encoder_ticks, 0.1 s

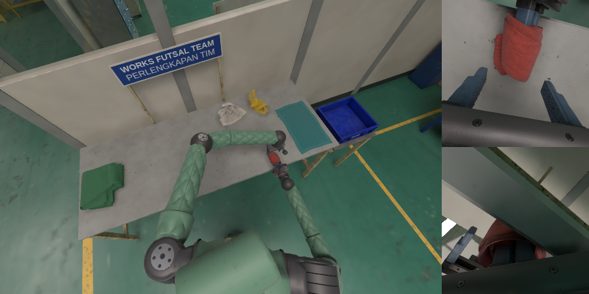R joints 0 27 -22 96 165 -6 169, 759 -213 828, 90 43 -2, -29 57 -77, 4. L joints 79 3 -108 72 84 -69 98, 786 -200 890, 0 1 -100, -43 90 0, 78. Torso joints 854. Base. Camera 151 -10 2160, 45 14 -88, 12 -99 -9
2043,2351,1800,3135,3922,1983,3970,4,2945,2080,819,2871,3001,1262,3166,78,854,0,0,2048

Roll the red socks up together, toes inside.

2042,2351,1800,3136,3922,1983,3970,20,2942,2079,818,2869,2999,1264,3166,78,854,0,0,2048
